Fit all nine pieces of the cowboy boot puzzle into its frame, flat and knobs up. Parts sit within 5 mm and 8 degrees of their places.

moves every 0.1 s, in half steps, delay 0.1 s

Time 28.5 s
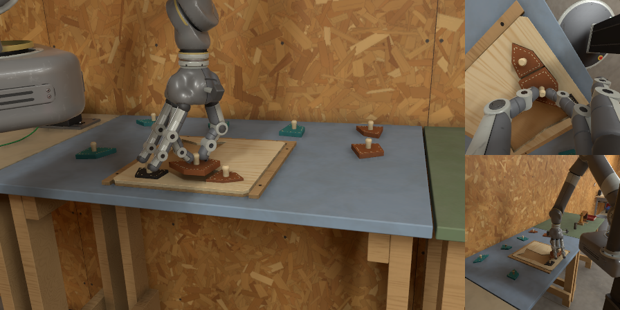C518 R475577490495600498413494451010t500482675i530603674m500515677r470603674e469419450

R500502500
R502506500
R502514502502502500500
R500518500
R498516498500500500500
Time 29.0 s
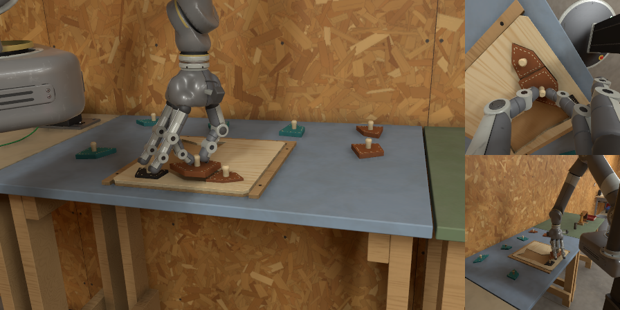C518 R476578490495600498413495451010t500482675i530603674m500515677r470603674e469420451

R500510500
R500506500
R500506498
hold
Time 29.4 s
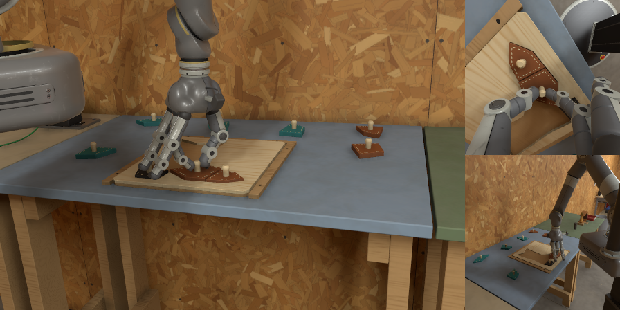C518 R475581490495600498413495451010t500482675i530603674m500515677r470603674e470422452

hold
R500500500t500505498i500504498m500492497r500504498
R500498500t500502499i500501499m500497499r500501499
Rt500499500i500499500m500501500r500499500
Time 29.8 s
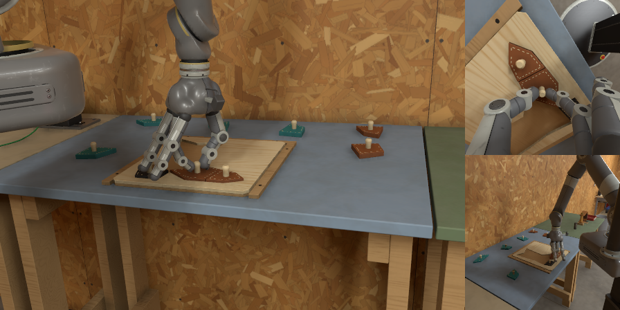C518 R475582490495600498413495451010t500481675i530604673m500515677r470604673e470422453

Rt500498500i500499501m500502500r500499501
Rt500497500i500496502m500503500r500496502
Rt500496500m500504500
Rt500495500i500511493m500506500r500511493
